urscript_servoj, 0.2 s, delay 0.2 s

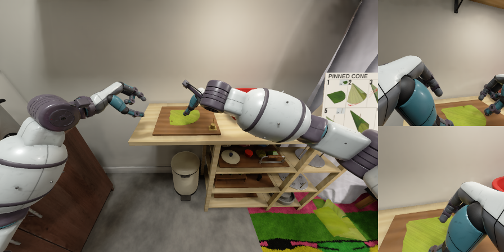R joints 111 39 -71 115 29 -74 108, 836 -3 112, 39 50 -77, 90 -39 20, 36, tips 21 15 153, 22 88 154, 9 54 93. L joints 62 42 -4 126 55 -56 42, 745 199 172, 42 -66 -62, -85 -5 -52, 36, tips 22 -14 153, 22 -88 155, 8 -54 93. Torso joints 278. Base. Head 0 36. Camera 266 0 404, 81 0 -58, 0 -100 0
servoj([1.9295, 0.6791, -1.2351, 2.0063, 0.5127, -1.2926, 1.8771]) # right
rq_move(177) # right
set_thumb([0.021, 0.015, 0.153]) # right
set_index([0.022, 0.088, 0.154]) # right
set_middle([0.009, 0.054, 0.093]) # right
servoj([1.0740, 0.7255, -0.0649, 2.1975, 0.9538, -0.9812, 0.7370]) # left
rq_move(177) # left
set_thumb([0.022, -0.014, 0.153]) # left
set_index([0.022, -0.088, 0.155]) # left
set_middle([0.008, -0.054, 0.093]) # left
set_torso([0.278])
set_base([0.000, 0.000, 0.0000])
set_head([0.0000, 0.6196])

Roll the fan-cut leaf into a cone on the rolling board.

servoj([1.9102, 0.6775, -1.2382, 1.9915, 0.4926, -1.2718, 1.8761]) # right
rq_move(213) # right
set_thumb([0.021, 0.027, 0.153]) # right
set_index([0.023, 0.084, 0.154]) # right
servoj([1.2088, 0.6949, -0.2407, 2.1029, 0.9143, -0.9642, 0.5689]) # left
rq_move(214) # left
set_thumb([0.022, -0.028, 0.153]) # left
set_index([0.023, -0.085, 0.155]) # left
set_middle([0.008, -0.054, 0.094]) # left
set_base([0.000, 0.000, 0.0001])
